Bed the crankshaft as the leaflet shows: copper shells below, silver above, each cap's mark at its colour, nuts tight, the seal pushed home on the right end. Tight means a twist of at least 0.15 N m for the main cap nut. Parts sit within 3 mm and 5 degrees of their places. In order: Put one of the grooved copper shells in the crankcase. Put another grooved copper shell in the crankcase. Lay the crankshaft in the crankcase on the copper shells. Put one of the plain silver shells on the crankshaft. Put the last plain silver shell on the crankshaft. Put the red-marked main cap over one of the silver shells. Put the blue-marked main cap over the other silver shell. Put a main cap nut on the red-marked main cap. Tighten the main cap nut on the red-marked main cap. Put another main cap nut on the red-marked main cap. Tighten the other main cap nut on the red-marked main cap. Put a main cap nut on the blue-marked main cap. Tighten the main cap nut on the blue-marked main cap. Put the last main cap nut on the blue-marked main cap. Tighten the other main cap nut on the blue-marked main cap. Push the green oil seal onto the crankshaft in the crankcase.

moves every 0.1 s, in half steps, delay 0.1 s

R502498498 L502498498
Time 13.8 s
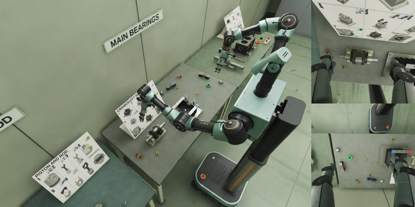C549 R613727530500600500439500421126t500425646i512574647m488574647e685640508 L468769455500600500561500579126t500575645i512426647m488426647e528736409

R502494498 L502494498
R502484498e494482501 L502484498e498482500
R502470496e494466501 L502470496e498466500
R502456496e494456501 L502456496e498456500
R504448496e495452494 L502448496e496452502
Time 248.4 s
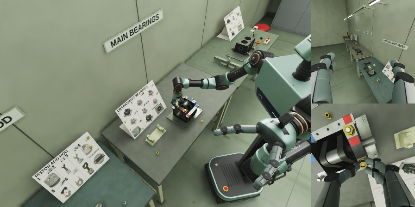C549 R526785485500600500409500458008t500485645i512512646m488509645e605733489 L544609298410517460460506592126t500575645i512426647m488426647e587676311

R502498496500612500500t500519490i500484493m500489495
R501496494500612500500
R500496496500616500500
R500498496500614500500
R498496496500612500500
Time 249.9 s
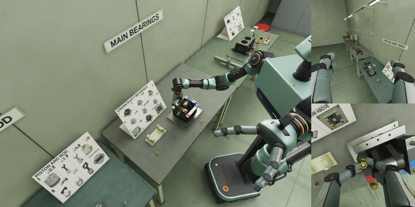C549 R526785484501600500592499540008t500486644i512512646m488509645e605733488 L544609297410517460460506592126t500575645i512426647m488426647e587677311

hold
R500496504500500502500
hold
Rt500516493i500485493m500491496
R500496504500498502500t500506498i500494498m500496499
R500496504500494502500t500499500i500501500m500501500
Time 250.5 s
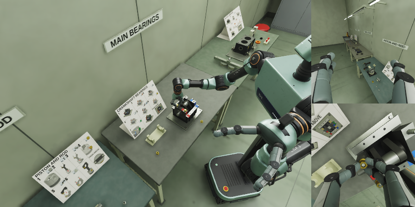C549 R526785484501600500596499528008t500486644i512513646m488509645e605733488 L544609297410517460460506592126t500575645i512426647m488426647e587676311

R500498504500490502500t500498500i500502500m500502500
R500498504500482502500t500497500i500503500m500503500
R502498502500450500500m500503500
R502498500500412500500i500502500
R502498500500392500500t500501500
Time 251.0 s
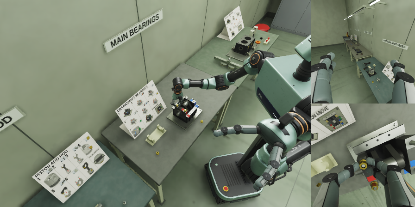C549 R526785485501600500584500554015t500482645i512516646m488513645e605733489 L544609298410517460460506592126t500575645i512426647m488426647e587676311

R502498500500388502500t500501500i500502500m500503500
R502496500500388500500m500503500
R504496500500388500500m500502500
R502498500498388500500
R502500500498390500500
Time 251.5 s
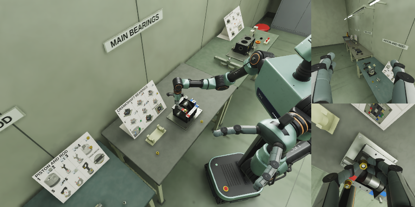C549 R526785485500600500497500600017t500483645i512518646m488516646e605733488 L544609298410517460460506592126t500575645i512426647m488426647e587676311

R502498500500386500500t500499500i500501500m500502500
R502498500500390500500t500498500
R502498500500390500500
R502496500500388500500
R504498500500388500500
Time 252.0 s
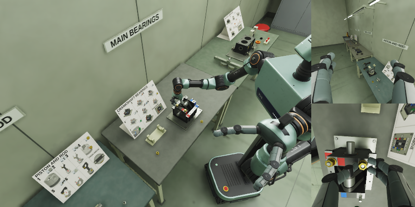C549 R525785485500600500412500548020t500481645i512519646m488518646e605733488 L544609298410517460460506592126t500575645i512426647m488426647e587676311

R504498500498388500500m500501501
R502498500498388500500t500499501
R502498502500388500500
R502498500500388500500
R502498500500390500500
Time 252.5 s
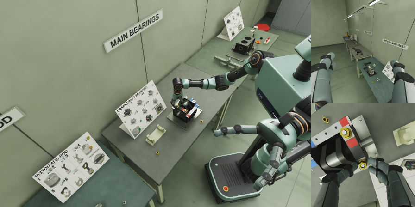C549 R526785485500600500415500448022t500480646i512519646m488519647e605733488 L544609298410517460460506592126t500575645i512426647m488426647e587676311

R502498500500390500500
R502498500500388500500
R504498500498388500500
R504496500498388500500
R502496500500386502500
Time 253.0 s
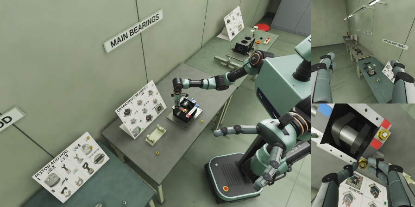C549 R526785485501600500502500400022t500480646i512519646m488519647e605733488 L544609298410517460460506592126t500575645i512426647m488426647e587676311

R502498500500390502500
R502498502500390500500
R500498504500396502500
R500496502500430502500
R502498502500474502500
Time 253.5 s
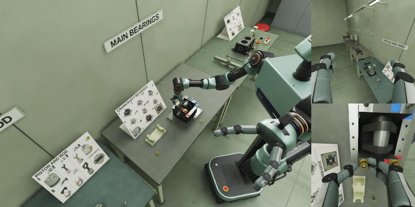C549 R525785485499600500585500447022t500480646i512519646m488519647e605733489 L544609298410517460460506592126t500575645i512426647m488426647e587676311

hold
hold
R504496498500504500500t500504500i500497500m500497500
R504498496t500506500i500496500m500495500
R504498496500498500500t500506500i500496500m500495500
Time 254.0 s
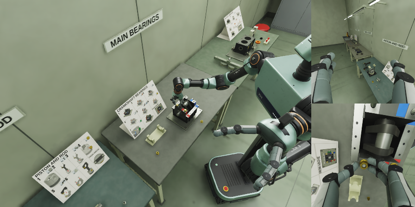C549 R525785485499600500587501450019t500482646i512517646m488518647e606733489 L544609298410517460460506592126t500575645i512426647m488426647e587676311

Rt500504500i500495500m500495500
R504498500500522500500t500503498i500499499m500499499
R504498500500556500500t500510495i500494497m500494497
R504498500500588500500t500517492i500490495m500490495
R504498500500606500500t500519491i500487495m500488495
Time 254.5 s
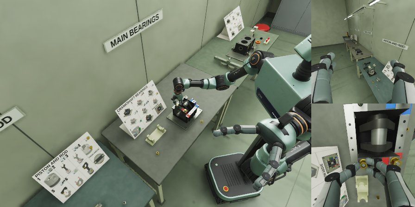C549 R525785485499600500571501429009t500486645i512513645m488511645e606733489 L544609298410517460460506592126t500575645i512426647m488426647e587676311

R504498500498616500500t500522489i500485494m500487494
R504498498498620500500m500486494
R504498498500620500500
R504498496500618500500
R504498496498618500500
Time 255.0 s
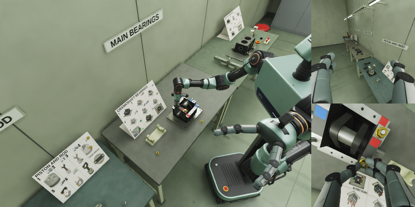C549 R526785485499600500470500405008t500487645i512513645m488511645e606733489 L544609298410517460460506592126t500575645i512426647m488426647e587676311

R502498496498616500500
R502498496500618500500t500520490m500487495
R502496496500616500500
R500498496498616500500
R500498496498620500500
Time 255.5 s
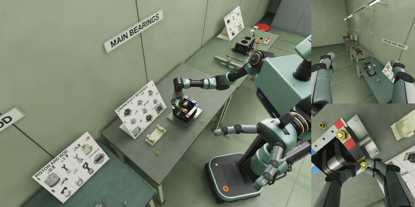C549 R526785485499600500402499482008t500487645i512513646m488511645e606733489 L544609298410517460460506592126t500575645i512426647m488426647e587676311

R500498496498616500500t500519491i500487495m500488495
R498498496498616500500
R498498496498616500500
R498498498498618500500
R498498498498618500500t500518492i500488495m500489495
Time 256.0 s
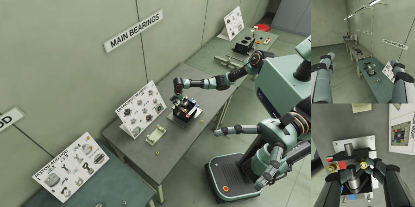C549 R526785485500600500439500579008t500487645i512513646m488511645e606733489 L544609298410517460460506592126t500575645i512426647m488426647e587677311

R498498498500616500500
R498498500500616502500t500517492
R498498500498618502500i500489495
R498498502498620502500
R498498502498618500500
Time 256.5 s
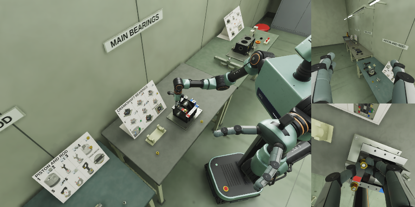C549 R526785484500600500542500591008t500487645i512513646m488511645e606733489 L544609297410517460460506592126t500575645i512426647m488426647e587677311

R500498502500618500500
R500498502500610502500
R500498502500568502500
hold
R502498502
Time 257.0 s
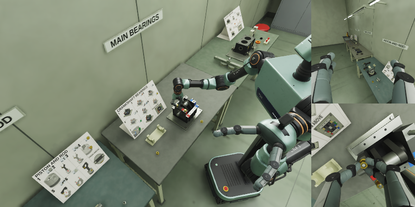C549 R526785484500600500596500528008t500487645i512513646m488511645e606733489 L544609297410517460460506592126t500575645i512426647m488426647e587676311

hold
Rt500513495i500491497m500491497
Rt500504498i500497499m500497499
R502498502500496502500t500499500i500501500m500501500
R502498502500490500500t500498500i500502500m500502500
R502498502500480500500t500497500i500503500m500504500
R502498502500446500500t500497500i500503500m500504500
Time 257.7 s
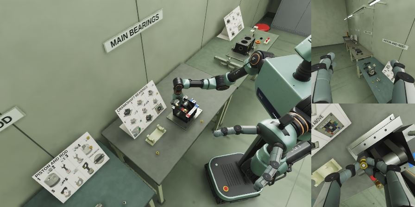C549 R526785485499600500595501531012t500484646i512515646m488512645e606733489 L544609298410517460460506592126t500575645i512426647m488426647e587676311

R502498500500410502500i500502500
R502498500500392502500t500498500m500503501
R504498500502388500500i500501500
R504498500502388500500t500499500m500503501
R502498498500388500500t500499500
